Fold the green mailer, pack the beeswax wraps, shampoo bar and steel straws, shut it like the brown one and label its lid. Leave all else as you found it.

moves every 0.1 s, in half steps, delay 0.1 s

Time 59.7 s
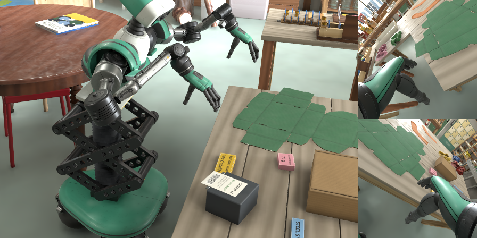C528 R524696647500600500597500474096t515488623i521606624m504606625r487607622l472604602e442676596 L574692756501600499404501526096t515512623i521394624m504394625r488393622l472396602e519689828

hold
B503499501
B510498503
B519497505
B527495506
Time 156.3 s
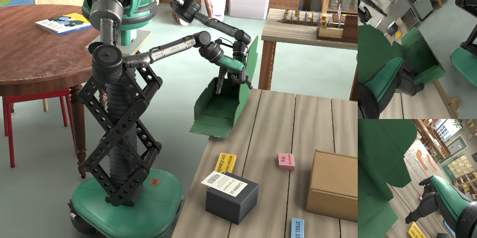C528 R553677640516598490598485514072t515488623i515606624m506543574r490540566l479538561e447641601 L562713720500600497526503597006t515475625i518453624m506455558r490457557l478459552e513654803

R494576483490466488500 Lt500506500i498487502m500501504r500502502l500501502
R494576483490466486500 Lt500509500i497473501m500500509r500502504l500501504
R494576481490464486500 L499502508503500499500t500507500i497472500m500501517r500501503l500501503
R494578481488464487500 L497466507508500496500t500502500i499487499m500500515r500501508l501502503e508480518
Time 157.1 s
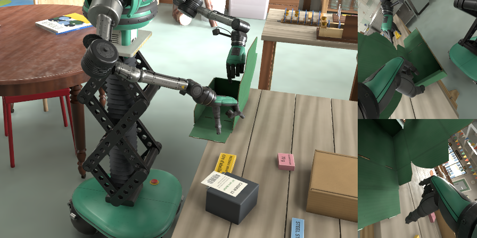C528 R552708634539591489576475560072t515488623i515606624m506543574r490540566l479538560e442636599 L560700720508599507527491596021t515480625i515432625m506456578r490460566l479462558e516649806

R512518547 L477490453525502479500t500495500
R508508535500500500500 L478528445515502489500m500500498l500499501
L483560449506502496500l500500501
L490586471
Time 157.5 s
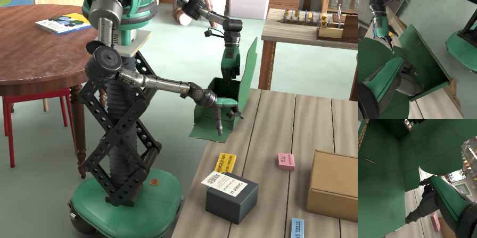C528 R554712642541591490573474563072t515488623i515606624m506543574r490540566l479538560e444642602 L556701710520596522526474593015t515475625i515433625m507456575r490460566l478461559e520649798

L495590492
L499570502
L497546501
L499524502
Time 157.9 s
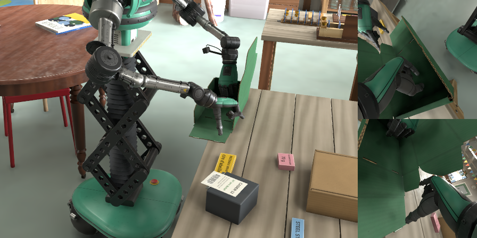C528 R554712641541591490573474563072t515488623i515606624m506543574r490540566l479538560e444642602 L556717708520596522526473593015t515474625i515433625m507456574r490460566l478461559e518654793

L499516502
L501516503
R493500502 L500518504
R469502508 Li500495502
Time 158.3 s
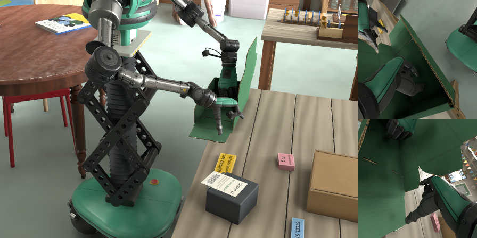C528 R553712641541591490573474563072t515488623i515606624m506543574r490540566l479538560e444642602 L555719707520596520526475593013t515474625i515437624m507456574r490460566l478461559e517655792

R447502516 Li500493502
R441502531 Li499492503
R449502545 Li499491503
R464502557i501499500 Li499489503
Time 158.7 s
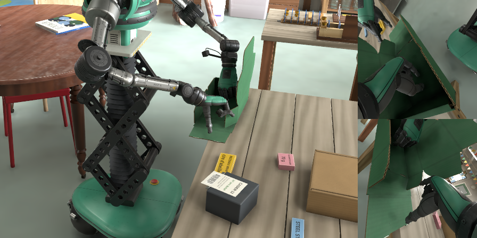C528 R543712646541591490574474562072t515488623i514606623m506543574r490540566l479538560e436642602 L555719706520596520526475593012t515474625i516438624m507456574r490460566l478461559e517655792

R481500563 Li499488502
R499500566i502500500 Li499487502
R516500566 Li499487502
R533502559i502502500 Li499486502
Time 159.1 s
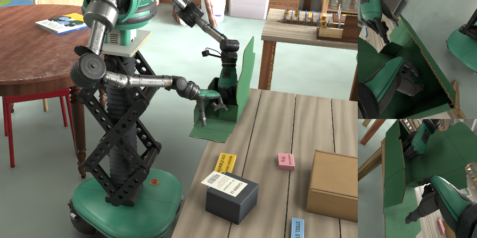C528 R540712658541591489574474562071t515488623i515604624m506543574r490540566l479538560e431650609 L555719707520596520526475593012t515474625i516437625m507456574r490460566l478461559e517655792

R546500549500498500500 Li499485502
R549500533 Li499485502
R544500521i500502499 Li499484503
R527500508
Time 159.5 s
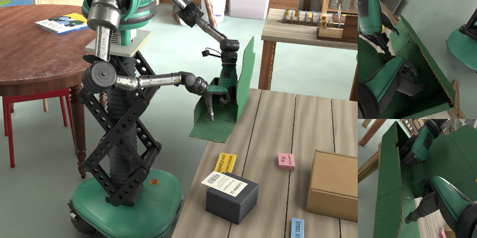C528 R548712668541591490573474563071t515488623i516605624m506543574r490540566l479538560e438659616 L555719707520596520526475593013t515474625i516436624m507456574r490460566l478461559e517655792

Ri499503499 Li498483503
Li498482502
hold
Li498481502
Ri499500499 Li498481502
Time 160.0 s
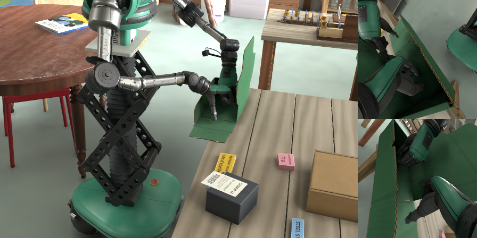C528 R550712668541591490573474563072t515488623i516607623m506543574r490540566l479538560e441660617 L555719707520596520526475593013t515474625i515436625m507456574r490460566l478461559e517655793

Li498480502
R501500496 Li498479502
Ri499499500
Ri499497501 Li498478502
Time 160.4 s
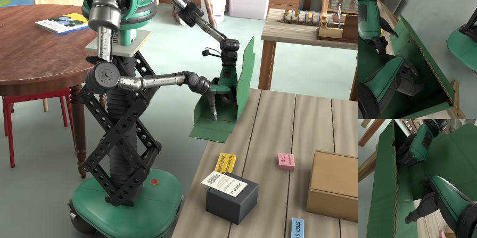C528 R550711668541591490573474563072t515488623i515606623m506543574r490540566l479538560e441660617 L555719707520596520526475593013t515474625i515435625m507456574r490460566l478461559e517655793

Ri499495502
Ri500494502 Li498477502
R490502492i500494502
R458500469i500495501
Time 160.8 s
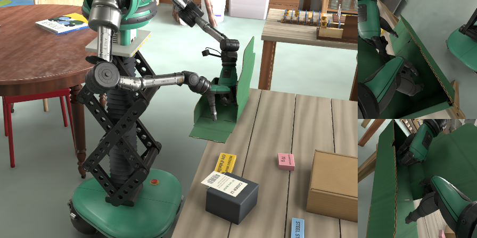C528 R550711668541591490573474563069t515488623i515600625m506543574r490540566l479538560e441660617 L555719707520596520526475593013t515474625i515435625m507456574r490460566l478461559e517655793

R434494448501500503500i500496501 Li497476501
R440484433502498505500i500503500
R454478436505492510500i500508499 Li497476501
R457474456508486518500i500508498 Li498476501
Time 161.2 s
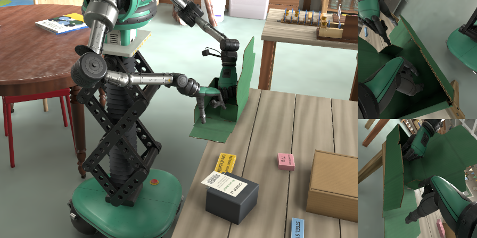C528 R538709657539592491573475564068t515488623i515600626m506543574r490540566l479538560e432649608 L555719707520596520526475593014t515474625i515434625m507456574r490460566l478461559e517655793

R452472474512482526500 Li498475501
R450474479512482530500
R447476482512482530500
R444484490512482530500 Li497474501
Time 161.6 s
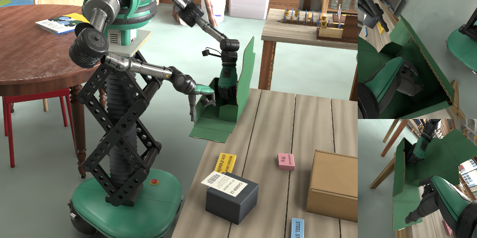C528 R526704652523597502568483571071t515488623i515605624m506543574r490540566l479538560e435626595 L555719707520596520526475593014t515474625i515434625m507456574r490460566l478461559e517655793

R439492496514480531500
R437500502514478531500
R445514503514482526500 Li497474501
R470536500509490516500
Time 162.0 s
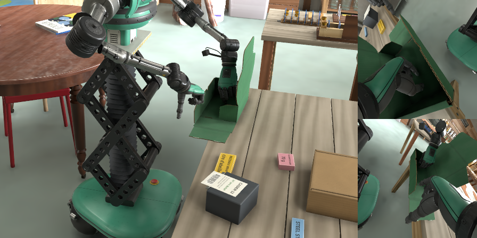C528 R512703652501599513560489579071t515488623i515605624m506543574r490540566l479538560e434617593 L555719707520596520526475593014t515474625i515434625m507456574r490460566l478461559e517655793

R500546494
R535530485501498503500
R559510484
R571502493 Li498474501
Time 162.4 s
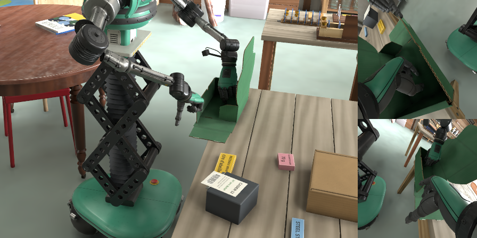C528 R514709651496599516558490581071t515488623i516605624m506543574r490540566l479538560e435623594 L555719708520596520526475593014t515474625i515434625m507456574r490460566l478461559e517655793

R572502508
R567500527
R557500543
R542502554i499502499
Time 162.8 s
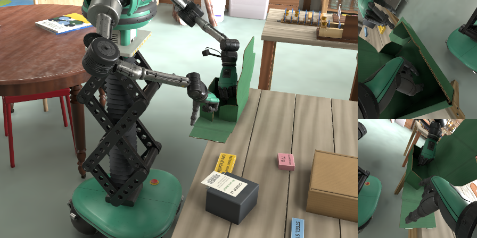C528 R528709654496599515557490581071t515488623i516604624m506543574r490540566l479538560e443635598 L555719707520596520526475593014t515474625i515434625m507456574r490460566l478461559e517655793

R526502563
R506500569
R491500565i500504499
R480500554i500505498
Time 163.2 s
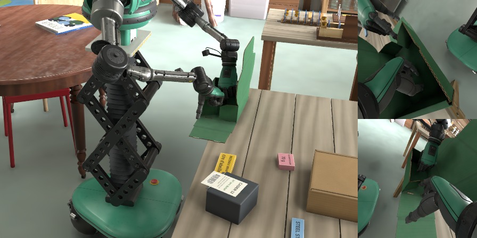C528 R531709667496599515558490581070t515488623i514603625m506543574r490540566l479538560e450641602 L555719707520596520526475593014t515474625i515434625m507456574r490460566l478461559e517655793

R476502540i501505498
R486502520
Li497475502
Ri501501500
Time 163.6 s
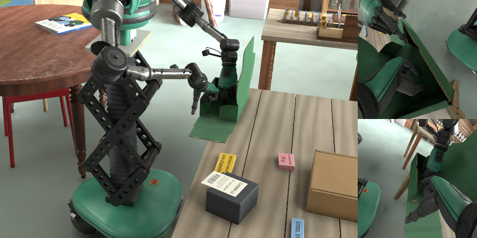C528 R527709674496599515558490581073t515488623i515608623m506543574r490540566l479538560e449643603 L555719708520596520526475593014t515474625i515434625m507456574r490460566l478461559e517655793

Ri501500500 Li497475501
R505500493
R518500462i501499501 Li497474500
R530502426i501499501
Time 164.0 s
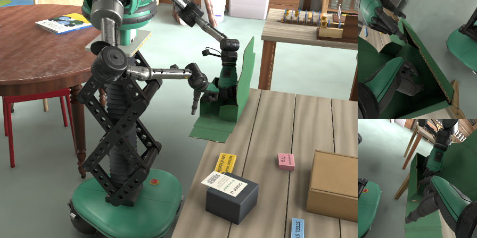C528 R528709673496599515558490581073t515488623i515608623m506543574r490540566l479538560e449643602 L555718707520596520526475593014t515474625i515434625m507456574r490460566l478461559e517655793

R517502408501500498500i500498501 Li498474501
R491502411498500495500
R470506437493502485500 Li498473501
R460510470486502474500 Li497473501
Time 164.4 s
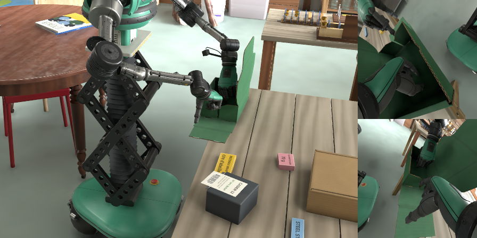C528 R529710656499599514558489581072t515488623i515606624m506543574r490540566l479538560e446638600 L555718707520596520526475593014t515474625i515434625m507456574r490460566l478461559e517655793

R457512488484502468500
R458512493484502468500
R462512494485504471500 Li497473500
R464512493487504472500 Li497473500
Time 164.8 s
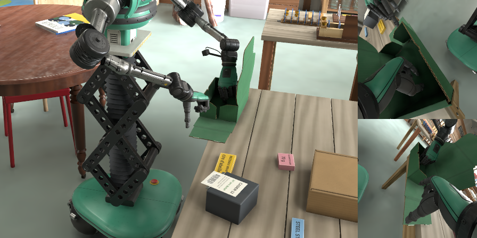C528 R520712653522598503557485581072t515488623i515606624m506543574r490540566l479538560e436627596 L555718708520596520526475593014t515474625i515433625m507456574r490460566l478461559e517655793

R469510497488500474500 Li497472500
R472508500491498478500
R476508502493500480500
R475510499492500482500
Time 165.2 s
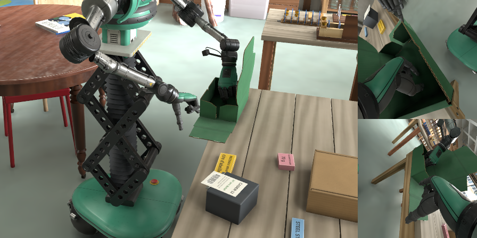C528 R515713652539592495555481581072t515488623i515606624m506543574r490540566l479538560e429623595 L555718708520596520526475593014t515474625i515433625m507456574r490460566l478461559e517655793

R472516496488502476500
R469522493485504471500
R474534490484504468500 Li497471500
R485542494482504468500
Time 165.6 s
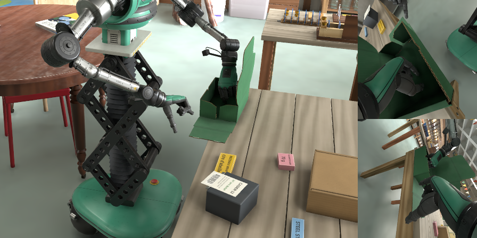C528 R509716650556582486553478582072t515488623i515606624m506543574r490540566l479538560e412631604 L555718708520596520526475593014t515474625i515433625m507456574r490460566l478461559e517655793

R493546497483504466500e436572598
R494548500485504467500e449568601
R493548502484502468500e468562597
R496544500486502469500
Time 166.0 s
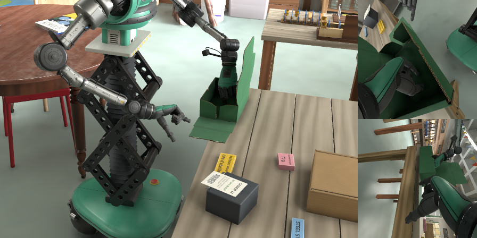C528 R508725649573563475550475583072t515488623i515606624m506543574r490540566l479538560e398645623 L555718708520596520526475593014t515474625i515433625m507456574r490460566l478461559e517655793

R498528499491502479500
R503512499
R503502499 Li498472501
hold
